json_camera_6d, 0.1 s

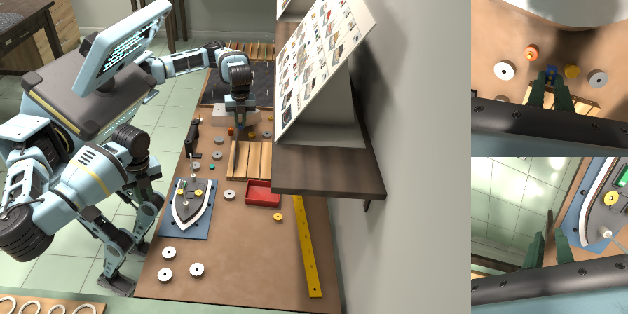R -259 116 1030, 0 76 65, 88 -32 37, 19. L 19 -126 1381, 2 76 65, 100 -5 3, 15. Base. Camera 862, -1 -76 -65
{"right": {"position": [-0.259, 0.116, 1.030], "rotation": [-0.483, -0.570, 0.665, 0.876, -0.316, 0.365], "gripper": 0.019}, "left": {"position": [0.019, -0.126, 1.381], "rotation": [-0.057, -0.651, 0.757, 0.998, -0.051, 0.032], "gripper": 0.015}, "base": [0.000, 0.000, 0.000]}

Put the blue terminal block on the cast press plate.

{"right": {"position": [-0.259, 0.116, 1.030], "rotation": [-0.483, -0.570, 0.664, 0.876, -0.316, 0.365], "gripper": 0.019}, "left": {"position": [0.003, -0.137, 1.334], "rotation": [-0.040, -0.668, 0.743, 0.999, -0.048, 0.011], "gripper": 0.000}, "base": [0.000, 0.000, 0.000]}
